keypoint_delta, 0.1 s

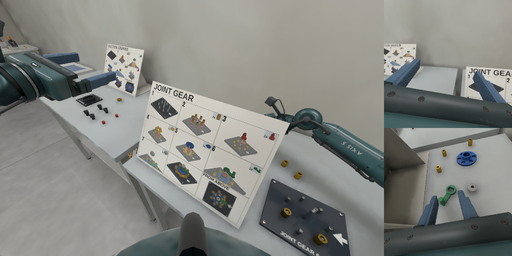R 193 361 411, -70 58 41, 50 0 86, 41. L -254 105 369, 38 7 92, 88 27 -39, 110. Base. Camera 1296, 0 64 77, 100 0 0

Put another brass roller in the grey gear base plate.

R454512523497501491492500494 L500500500500500500500500500 B500500500
